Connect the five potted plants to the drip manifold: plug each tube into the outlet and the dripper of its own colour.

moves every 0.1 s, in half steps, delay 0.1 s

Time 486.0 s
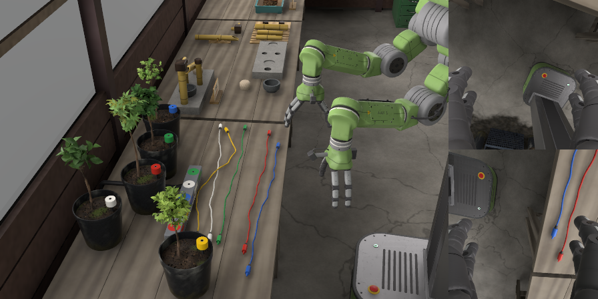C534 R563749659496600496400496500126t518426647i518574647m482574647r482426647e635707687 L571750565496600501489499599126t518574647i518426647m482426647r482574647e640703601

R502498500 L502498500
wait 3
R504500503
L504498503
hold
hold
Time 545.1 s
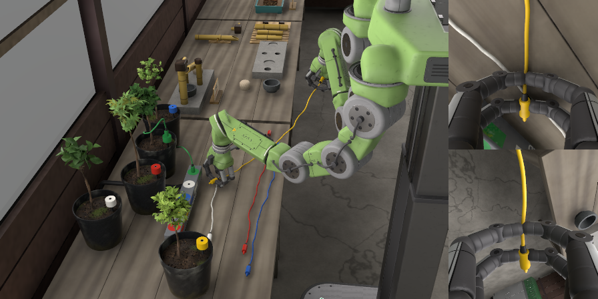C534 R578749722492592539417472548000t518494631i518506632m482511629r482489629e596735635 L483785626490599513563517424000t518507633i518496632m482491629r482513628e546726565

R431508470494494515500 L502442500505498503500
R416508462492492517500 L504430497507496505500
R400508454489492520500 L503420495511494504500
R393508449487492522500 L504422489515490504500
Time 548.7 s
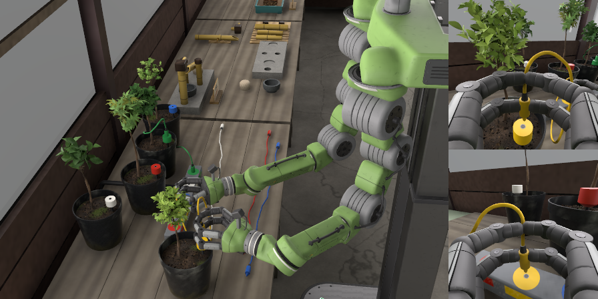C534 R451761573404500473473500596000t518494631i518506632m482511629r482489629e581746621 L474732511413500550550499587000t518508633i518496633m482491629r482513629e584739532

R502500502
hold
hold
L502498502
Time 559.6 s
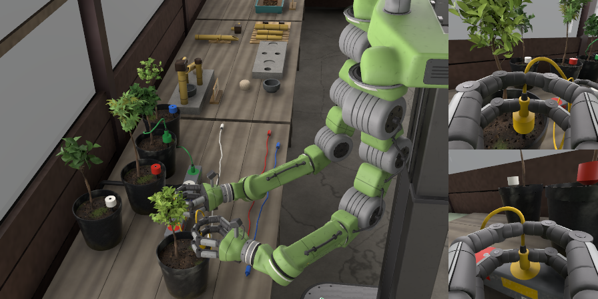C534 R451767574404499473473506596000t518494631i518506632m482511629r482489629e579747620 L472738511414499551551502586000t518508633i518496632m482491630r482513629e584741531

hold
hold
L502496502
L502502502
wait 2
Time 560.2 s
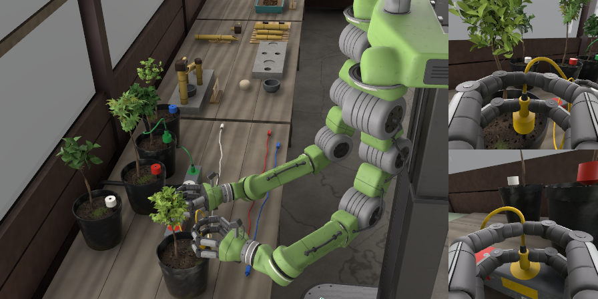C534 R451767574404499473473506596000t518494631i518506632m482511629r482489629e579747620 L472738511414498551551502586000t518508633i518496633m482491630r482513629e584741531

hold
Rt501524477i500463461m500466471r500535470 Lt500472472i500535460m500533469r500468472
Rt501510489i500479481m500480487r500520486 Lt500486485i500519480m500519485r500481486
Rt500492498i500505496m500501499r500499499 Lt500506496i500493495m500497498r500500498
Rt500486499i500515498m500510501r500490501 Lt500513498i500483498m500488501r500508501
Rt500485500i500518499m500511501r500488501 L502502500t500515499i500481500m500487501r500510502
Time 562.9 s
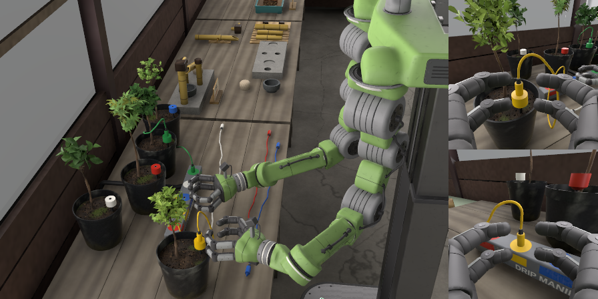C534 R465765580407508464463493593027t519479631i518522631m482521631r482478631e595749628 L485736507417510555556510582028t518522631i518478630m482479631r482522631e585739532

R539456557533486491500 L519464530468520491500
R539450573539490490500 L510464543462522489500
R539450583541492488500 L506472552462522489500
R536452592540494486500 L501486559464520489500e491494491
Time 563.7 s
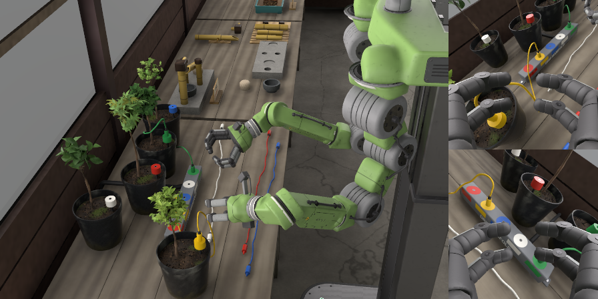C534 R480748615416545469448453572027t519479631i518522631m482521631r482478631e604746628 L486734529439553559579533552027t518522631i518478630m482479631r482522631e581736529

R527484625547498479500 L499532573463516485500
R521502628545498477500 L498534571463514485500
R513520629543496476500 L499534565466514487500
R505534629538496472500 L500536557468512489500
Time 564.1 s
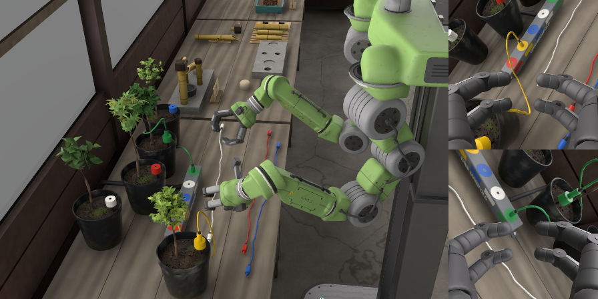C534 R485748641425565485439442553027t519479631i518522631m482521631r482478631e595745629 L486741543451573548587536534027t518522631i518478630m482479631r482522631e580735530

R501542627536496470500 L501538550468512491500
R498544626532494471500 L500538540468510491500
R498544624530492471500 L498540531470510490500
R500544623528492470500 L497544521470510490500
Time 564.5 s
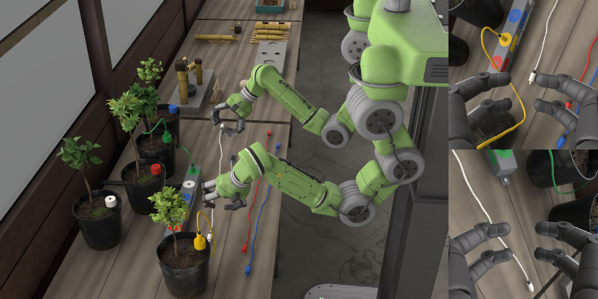C534 R486759671443582500423446535027t519479631i518522631m482521631r482478631e583743636 L485751552461587532592535517027t518522631i518478630m482479631r482522631e577736530

R502544625528492468500 L496550513470510490500
R504540623525492466500 L493552507472508490500
R505538617523492466500 L488554504474508490500
R505532604520492469500 L490552501476508491500
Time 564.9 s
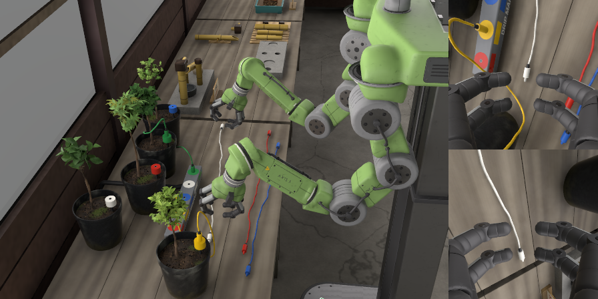C534 R487767696463592511410461522027t519479631i518522631m482521631r482478631e571739647 L483763553470594516595530505027t518522631i518478630m482479631r482522631e572736532

R505526590516492473500 L492546499478508491500
R505520574513494478500 L493538497483506492500
R505514560510494482500 L493530497487504494500
R504508538506496487500 L497520496492502497500
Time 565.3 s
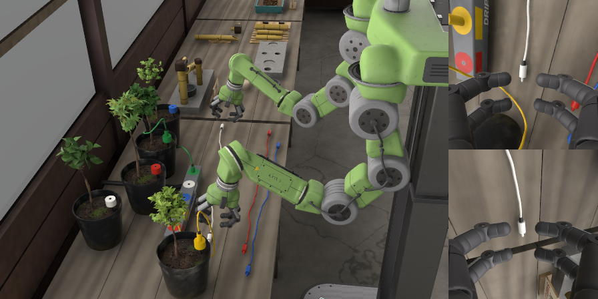C534 R489771710475596516405473515027t519479631i518522631m482521631r482478631e563734655 L482770552475597507597525498027t518522631i518478630m482479631r482522631e569737534

Re487508510 L500508498
L502500498500500500500
hold
R502498498
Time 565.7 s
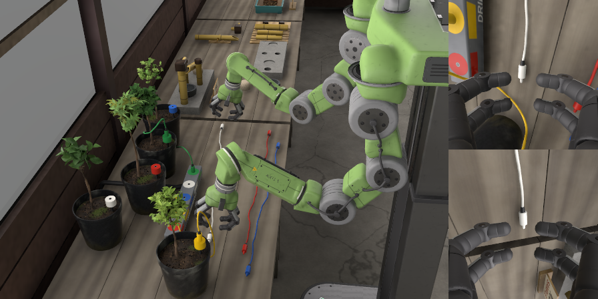C534 R489772712478596517404475514027t519479631i518522631m482521631r482478631e562733656 L482771552475597505597525497027t518522631i518478630m482479631r482522631e568737534

L502500498
hold
L502500498
R501496496 L501502496
R501496496
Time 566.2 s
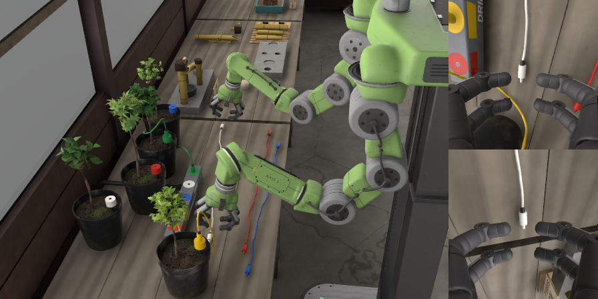C534 R489772712478596517404475514027t519479631i518522631m482521631r482478631e562733656 L482772552475597505597525497027t518522631i518478630m482479631r482522631e568737534

hold
Re496516501
hold
R500500498 L500500500
R495510491497500494500 L495510509499500494500
R487522484492498489500 L489522520496502486500
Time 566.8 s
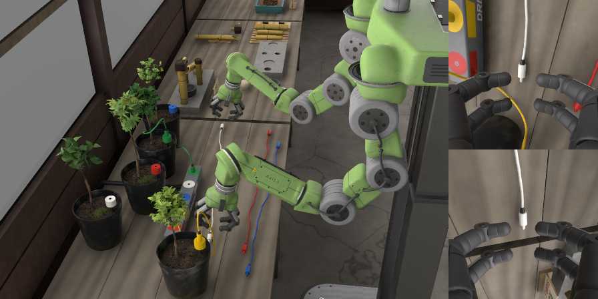C534 R488772711478596517404475514027t519479631i518522631m482521631r482478631e561732656 L482772552476597505597525498027t518522631i518478630m482479631r482522631e567737534

R481534479485496482500 L484536527495504479500
R479542481482494476500 L482544527494504475500
R484542484482494474500 L485544522494502475500
R490538489482494476500 L492540513495502477500
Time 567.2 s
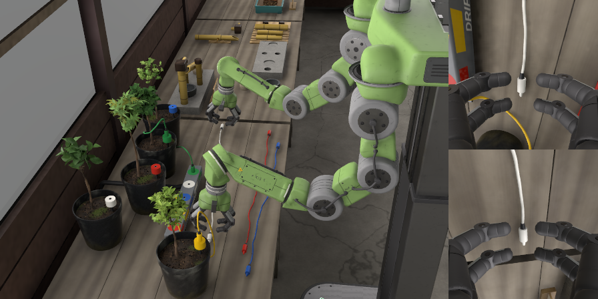C534 R485780707492599506401491513027t519479631i518522631m482521631r482478631e552726660 L478780558491600502599509495027t518522631i518478630m482479631r482522631e555734538

R499530494 L499532504498502484500
R503524495 L502524500
R506518497500500500500 L506518497
R504510497 L504510497
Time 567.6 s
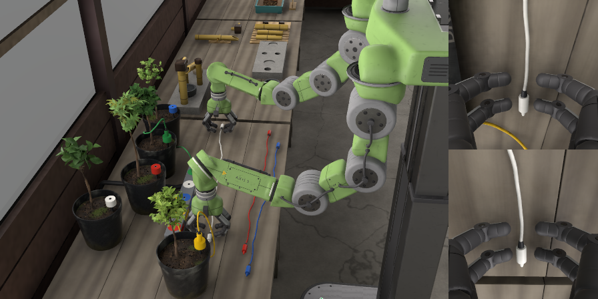C534 R484787706500600500401500511027t519479631i518522631m482521631r482478631e548722662 L478787559501600500600499494027t518522631i518478630m482479631r482522631e552733539

L502506498
hold
hold
Rt500502500i500497500m500497500r500503500 L500498500t500498500i500503500m500503500r500497500
R504500497t500504500i500495500m500495500r500505500 Lt500495500i500505500m500505500r500495500
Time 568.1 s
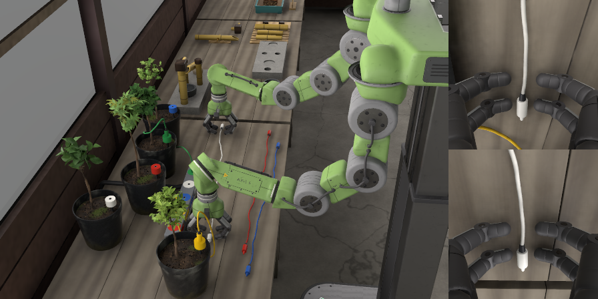C534 R484788706500600500401500511027t519479631i518521630m482521630r482478630e548722663 L478788559501600500600499494027t518522631i518478630m482479631r482521631e552733539

Rt500504500 L500498500m500505500r500495500
Rt500504500i500495500m500495500r500505500 Lt500496500i500505500m500505500r500495500
Ri500495500m500495500r500505500 Lt500497500i500505500m500505500r500495500
Rt500503500r500505500 Lt500497500i500505500m500505500r500495500
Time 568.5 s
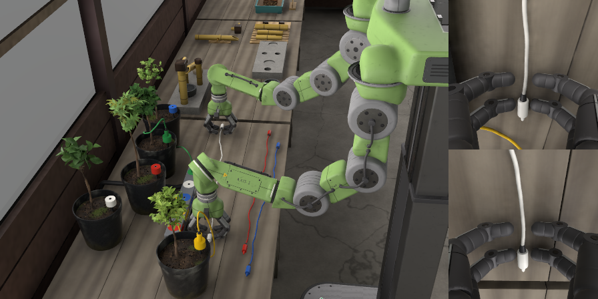C534 R484788706500600500401500511016t519484630i518515630m482515630r482485630e548722662 L478788559501600500600499494016t518516631i518485631m482485631r482515631e552733539

Rt500503500i500495500m500495500r500505500 Lt500497500i500505500m500505500r500495500
Rt500503500i500495500m500501500r500499500 Lt500496500i500505500m500500499r500500499
Rt500504500m500501500r500499500 Lt500496500i500505500m500500499r500500499
Rt500504500i500495500m500501500 Lt500496500i500505500
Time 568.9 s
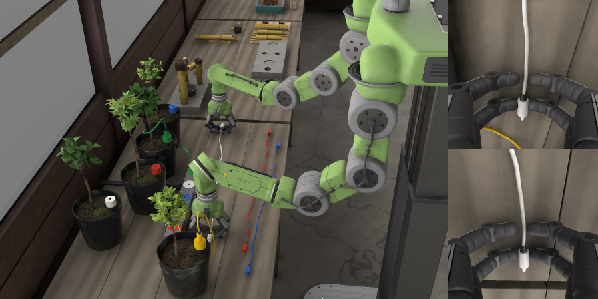C534 R484788706500600500401500511007t519487630i518510630m482514630r482486630e548722662 L478788559501600500600499494006t518512631i518490631m482486631r482514631e552733539

Rt500504500i500495500 Lt500496500i500505500
Rt500504500 Lt500496500i500505500
Rt500504500i500495500 Lt500496500i500505500
Ri500495500 Lt500495499i500506499
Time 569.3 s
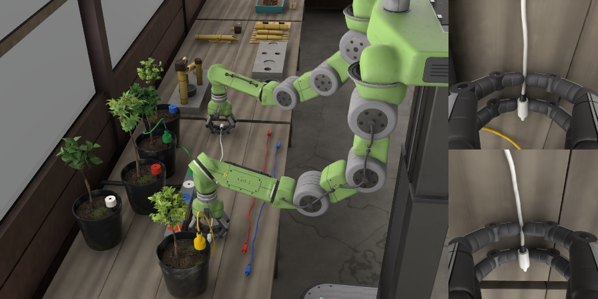C534 R484788706500600500401500511000t519491631i518507631m482514630r482485630e548722662 L478788559501600500600499494000t518509632i518493632m482486631r482514631e552733539

R502500498t500504500 Lt500499499i500502499
Rt500505496i500491494m500491496r500509496 Lt500488491i500518487m500517490r500483490
Rt500516487i500476480m500476483r500524483 Lt501479481i500531471m500530476r500470476
Rt500525477i500466464m500466469r500535469 Lt501473473i500536457m500536464r500464464
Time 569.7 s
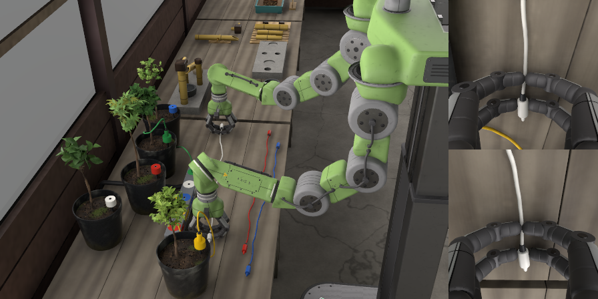C534 R484788706500600500401500511000t519492631i518506631m482512630r482487630e548722662 L478788559501600500600499494000t518508631i518494631m482488629r482512630e552733539

Rt500526475i500464460m500465466r500536466 Lt500473474i500536458m500535466r500465466
Rt499525476i500464461m500466468r500535468 Lt499474476i500536461m500535468r500466468
Rt499525478i500465463m500466470r500535469 Lt499474479i500535464m500535469r500466469
hold
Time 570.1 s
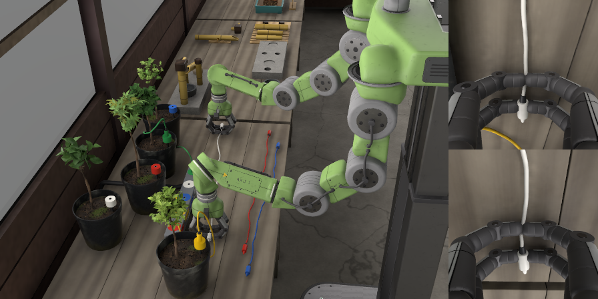C534 R484788706500600500401500511000t520493629i518506629m482510627r482488628e548723662 L478788559501600500600499494000t519507629i518496629m482489628r482511628e552733539

Ri500464463
Rt499525477i500463461m500465470r500536469 Lt500475477i500535462
Rt499525476i500463460 Lt500475476
hold
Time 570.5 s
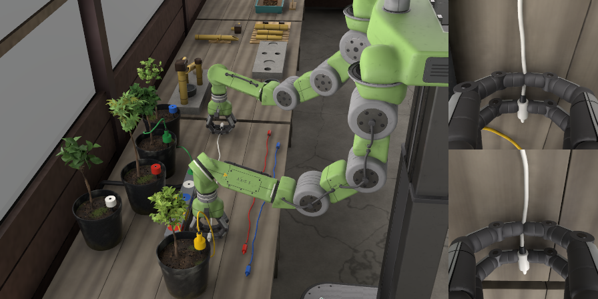C534 R484788706500600500401500511000t520494630i518506630m482510628r482488628e548722662 L478788559501600500600499494000t519506630i518495630m482489628r482511628e552733539

Rm500465469r500536468
Lt499475477
hold
hold
hold
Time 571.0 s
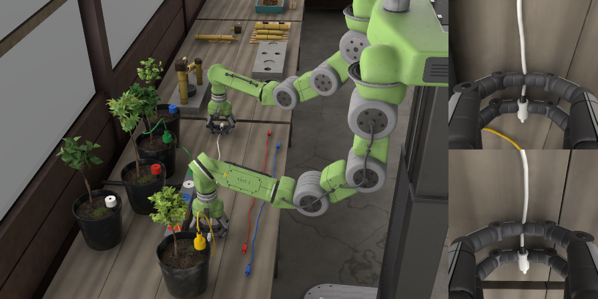C534 R484788706500600500401500511000t520494630i518506631m482510628r482488628e548722662 L478787559501600500600499494000t519506630i518495630m482489628r482511628e552733539

hold
L502498500
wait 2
L502498498
hold
R502488498500502502500 L500486498
R504466497499504508500 L500464498502500502500
R503448492495506519500i500463459 L490448501505498503500
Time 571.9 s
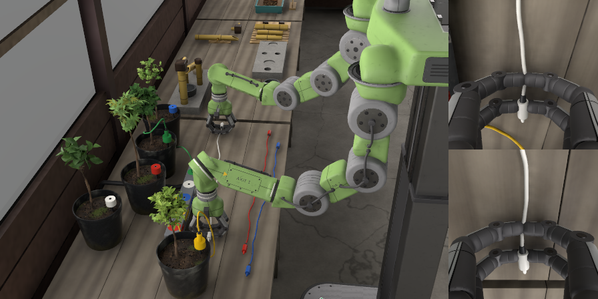C534 R484785706498600499401498513000t520494630i518506631m482510628r482488628e549723662 L477784559500600501600500494000t519506630i518495630m482489628r482511628e552732539

R503440477492508529500 L474446504509496507500
R502442455487510538500 L456446506514492514500
R498444432482514545500 L439444509521488521500
R497444411477514550500 L427442511524486529500
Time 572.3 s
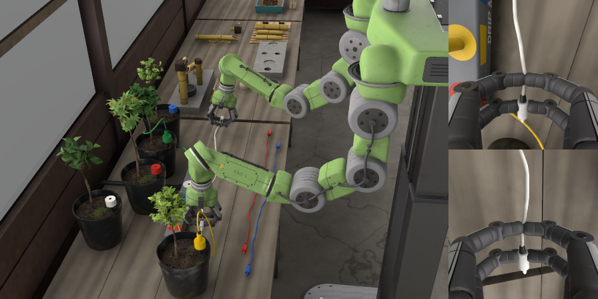C534 R484773698472596493406474521000t520494630i518506631m482510628r482488628e561731657 L469773561491599510600509500000t519506630i518495630m482489628r482511628e548729538

R497442399473514550500 L423442511527484534500
R500440393469514549500 L423444511530482538500
R502438389467514547500 L425448511532482538500
R504438386467514547500 L425452511534480539500
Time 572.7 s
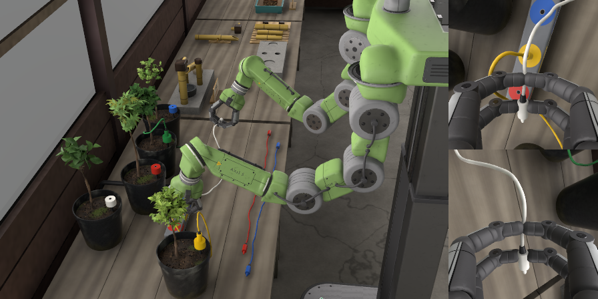C534 R482759674437575479425448540000t520494630i518506631m482510628r482488628e577740644 L450760565462588529592534518000t519507630i518495630m482489628r482511628e546730536

R503438384464514546500 L425456511536478539500
R503438384462514546500 L427460511538476539500t500475476
R502442387462512544500 L433464510540476539500
R500448389462510542500 L440464507540476537500
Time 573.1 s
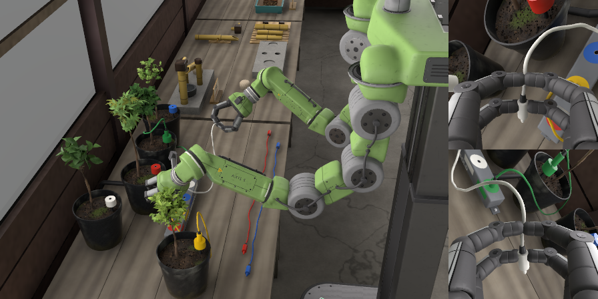C534 R482746650416546471447441561000t520494630i518506631m482510628r482488628e594744631 L434752567436565541576548544000t519507630i518495630m482489628r482511628e547733534

R496456393459510538500 L450464503541476534500
R491468400459510536500 L459462498541476530500
R484484407460510532500 L471464494538478525500
R480498416464510528500 L479462493537482519500
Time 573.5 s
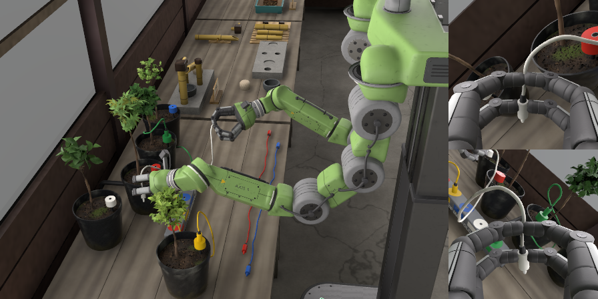C534 R480740632407520469463448577000t520494630i518506631m482510628r482488628e608745624 L426744567421542544560546565000t519507630i518495630m482489628r482511628e550736533

R477512425467512521500 L483462492537484517500
R476522431466514517500 L482462488535484515500
R474528435468514515500 L480466485535484515500
R473532439469516511500 L475468479532484513500
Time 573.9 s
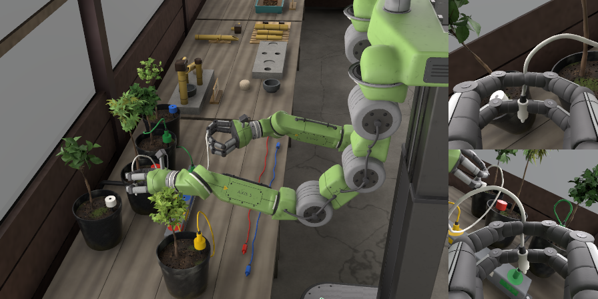C534 R473744616403499477479467592000t520494631i518506631m482510628r482488628e612745627 L420735564411520542546531583000t519507630i518495630m482489628r482511628e552737533

R471536444469520509500 L472472474532482513500
R471540452468522505500 L469476470532482511500
R468546464470526500500 L469480468532484511500
R465548479473528498500 L467484470529486508500
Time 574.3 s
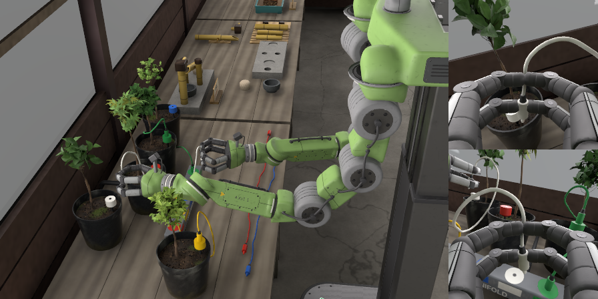C534 R467751608401493492493485599000t520494631i518506631m482510628r482488628e605748630 L414731559406506535535516592000t519507630i518495630m482489628r482511628e549737533

R461550494477530493500 L467492479527488502500
R458544504481528493500 L466498489522490501500
R459534508487524492500 L468506501516494500500
R469520507491516493500 L477510505510496499500
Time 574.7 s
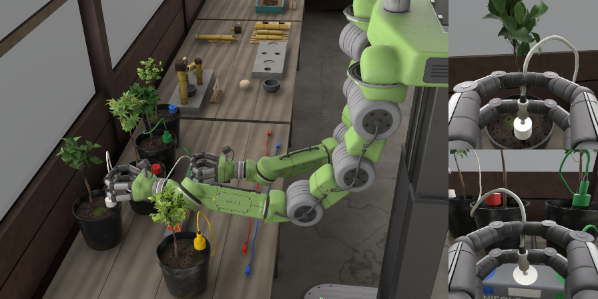C534 R459760608401498512512498599000t520494630i518506631m482510628r482488628e593748627 L407731556404500529529501596000t519507630i518495630m482489628r482511628e544736533

R484508504 L490504503
hold
hold
hold
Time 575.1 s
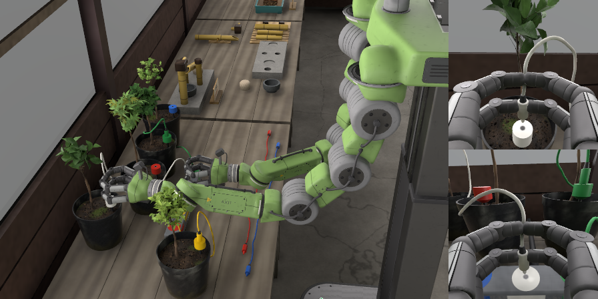C534 R456762609401500515515500599000t520494630i518506631m482510628r482488628e590748626 L405731556404500528528499596000t519507630i518495630m482489628r482511628e543735533

hold
hold
R500498502 L501498504
hold
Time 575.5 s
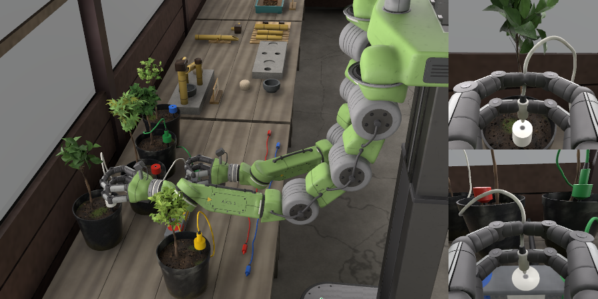C534 R456762609401500515515500599000t520494630i518506631m482510628r482488628e590748626 L405731556404500528528499596000t519507630i518495630m482489628r482511628e542735533

hold
hold
R503504504495500505500 L502506502498500500500
R501510506491500507500 L500512502496502501500
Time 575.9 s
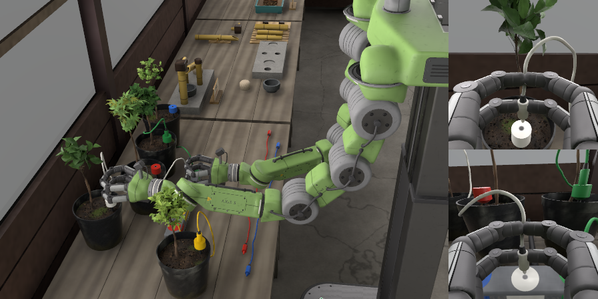C534 R456762609401499515515501599000t520494631i518506631m482510628r482488628e590748626 L405732556404500528528500596000t519507630i518495630m482489628r482511628e542735534

R501512506493500507500 L500514502
R501508504 L500508500
R502508502 L502510500
R502510500 L504510499
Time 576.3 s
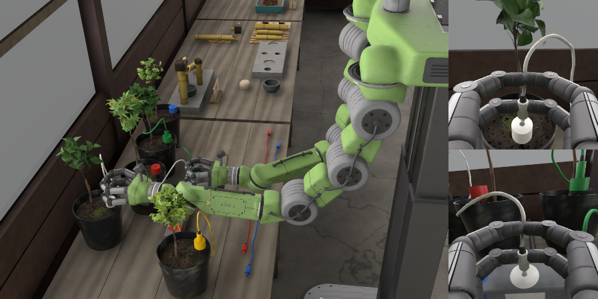C534 R456764610401496515515505599000t520494631i518506631m482510628r482488628e589748625 L405735556404500529529501596000t519507630i518495630m482489628r482511628e542736533

R502514500 L502512502
R502514500 L502514502
R502514502 L502512502
hold
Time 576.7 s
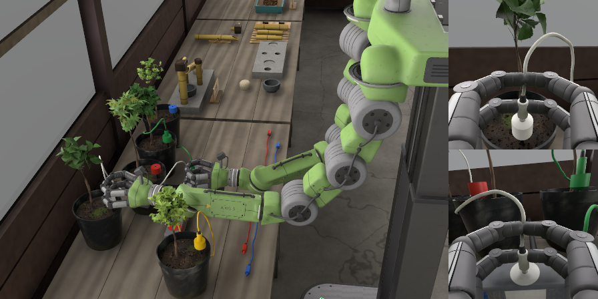C534 R456765610401496515515505599000t520494631i518506631m482510628r482488628e588748625 L405736556404499529529501596000t519507630i518495630m482489628r482511628e542736533

hold
R502520502 L500518502
R504530499 L500528500
R504536499 L500536502
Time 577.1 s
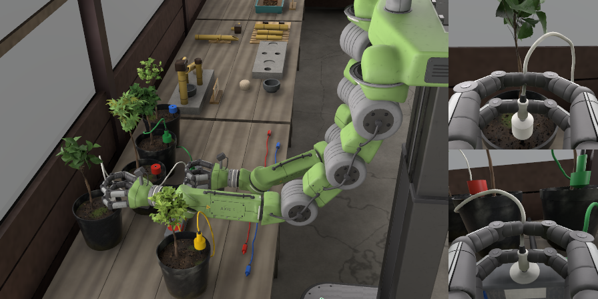C534 R456766610401495515515505599000t520494631i518506631m482511628r482488628e587748625 L404737556404499529529501596000t519507630i518495630m482489628r482511628e541736533

R504542501 L500540502
R502544502 L498544502
R498538502i500462458r500536467 L498544502
R502538502
